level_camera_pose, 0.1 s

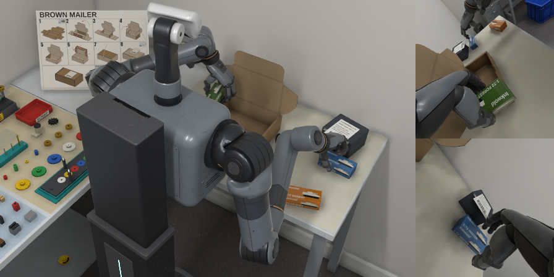R 437 1163 1198, 39 92 -5, 58 -21 79, 63, tips 17 7 124, 27 86 124, 6 86 125, -13 40 67. L 57 1111 1455, -17 97 14, -91 -21 35, 47, tips 16 -15 124, 26 -78 125, 6 -78 125, -13 -42 57. Base. Camera 2035, 2 67 74, 100 -2 0
R609791550539592495558479579063t500500500i500500500m500500500r500500500 L514778614483597514409479535047t500500500i500500500m500500500r500500500 B500500500

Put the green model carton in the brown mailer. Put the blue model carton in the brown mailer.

R609791550539592495558479579062m500499500 L524779611486598516416479550032t501490499i499506499m500505499r500501500
